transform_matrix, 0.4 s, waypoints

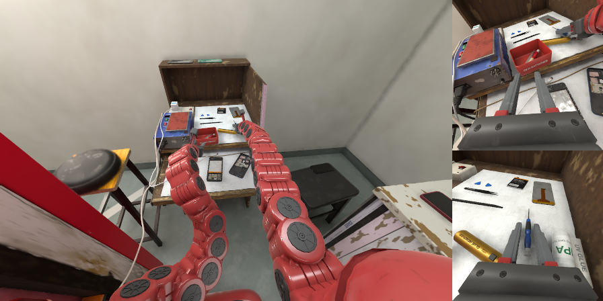R 961 -165 64, 88 11 -47, 13 -99 0, 25. L 728 56 123, 87 -15 -47, -23 -97 -12, 30. Camera 167 -10 588, 73 -8 -68, -11 -99 0
right matrix: 0.462 0.127 0.878 0.961 0.058 -0.992 0.113 -0.165 0.885 -0.002 -0.465 0.064; gripper: 0.025
left matrix: 0.440 -0.232 0.868 0.728 -0.213 -0.965 -0.150 0.056 0.873 -0.119 -0.474 0.123; gripper: 0.030

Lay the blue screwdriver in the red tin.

right matrix: 0.449 0.129 0.884 0.964 0.060 -0.992 0.115 -0.165 0.891 0.002 -0.453 0.065
left matrix: 0.439 -0.233 0.868 0.728 -0.213 -0.965 -0.151 0.056 0.873 -0.118 -0.473 0.124
